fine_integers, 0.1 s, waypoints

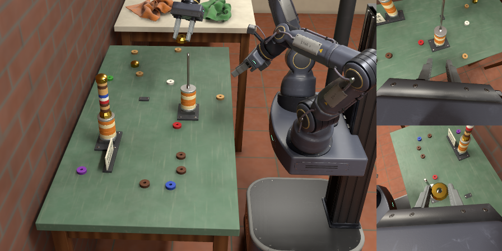R 523 -45 1048, 20 63 -75, 95 -30 0, 38. L 325 84 983, 65 -28 -71, -40 -91 0, 30. Base. Camera 429 1582 1760, 4 -83 -56, -100 -4 0
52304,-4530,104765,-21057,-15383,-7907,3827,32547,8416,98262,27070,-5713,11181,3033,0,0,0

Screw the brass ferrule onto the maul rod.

50280,348,104940,-19504,-16858,-7271,98,32644,8341,98198,27056,-5816,11102,3033,6,-56,1
